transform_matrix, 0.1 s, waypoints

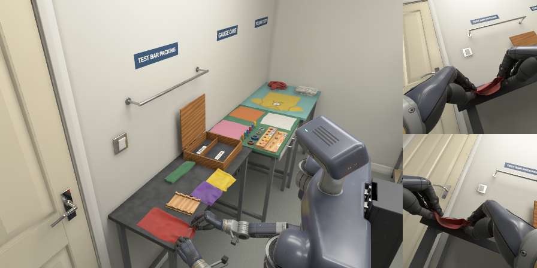R 536 -90 817, 79 44 -42, 48 -2 88, 0, tips 15 37 125, 21 50 126, 4 48 125, -12 47 122, -28 49 109. L 534 6 818, 76 -50 -42, -48 2 -88, 0, tips 15 -38 125, 24 -49 125, 4 -48 126, -13 -47 122, -27 -49 110. Base. Camera 65 734 1831, 41 -78 -48, -88 -47 1
right matrix: -0.382 0.476 0.792 0.536 0.897 -0.017 0.443 -0.090 0.224 0.879 -0.420 0.817; gripper: 0.000; thumb: 0.015 0.037 0.125; index: 0.021 0.050 0.126; middle: 0.004 0.048 0.125; ring: -0.012 0.047 0.122; little: -0.028 0.049 0.109
left matrix: -0.448 -0.476 0.757 0.534 -0.866 0.019 -0.500 0.006 0.224 -0.879 -0.421 0.818; gripper: 0.000; thumb: 0.015 -0.038 0.125; index: 0.024 -0.049 0.125; middle: 0.004 -0.048 0.126; ring: -0.013 -0.047 0.122; little: -0.027 -0.049 0.110
base: 0.000 0.000 0.000

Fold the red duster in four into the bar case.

right matrix: -0.388 0.479 0.787 0.534 0.894 -0.012 0.448 -0.093 0.224 0.878 -0.423 0.826; thumb: 0.017 0.061 0.116; index: 0.020 0.036 0.120; middle: 0.005 0.043 0.123; little: -0.028 0.050 0.109
left matrix: -0.443 -0.482 0.756 0.534 -0.867 0.017 -0.498 0.006 0.227 -0.876 -0.426 0.827; thumb: 0.017 -0.063 0.116; index: 0.020 -0.038 0.121; middle: 0.005 -0.041 0.123; ring: -0.013 -0.048 0.122
base: 0.000 0.000 -0.001
